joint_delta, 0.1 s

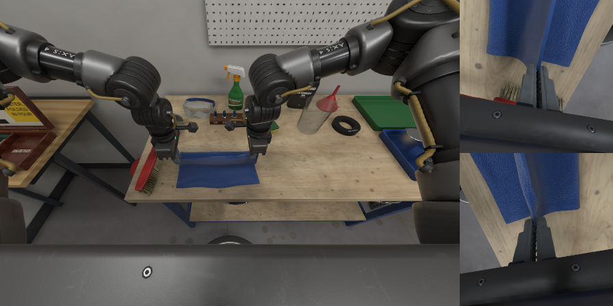R joints 109 11 -111 115 -67 9 -80, 444 -83 1001, 1 -1 -100, 100 5 1, 4. L joints 111 27 -114 126 -68 6 -81, 428 190 1001, 1 0 -100, -100 -5 -1, 3. Torso joints 774. Base. Head 0 54. Camera 122 1 1460, 58 0 -81, 0 -100 0

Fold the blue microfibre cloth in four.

R461489492564506437568496 L456493490564506429563497 B500500500 E501500
